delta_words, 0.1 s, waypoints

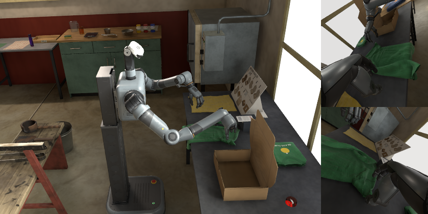R 404 1122 1628, 6 99 15, 39 -16 91, 57, tips 17 10 123, 27 83 125, 6 84 124, -16 84 121. L 214 1065 1938, 0 100 0, -71 0 70, 37, tips 17 -20 124, 26 -73 125, 6 -73 124, -15 -73 121. Base. Camera 1210, -2 48 87, 100 4 0

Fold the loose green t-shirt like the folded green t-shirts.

R right 9 down 7 near 2 ccw 1 close 1t500499500i500500500m500501500r500500500 L left 1 down 1 near 1 cw 1 open 1t500500500i500499500m500499501r500500500 B501500500
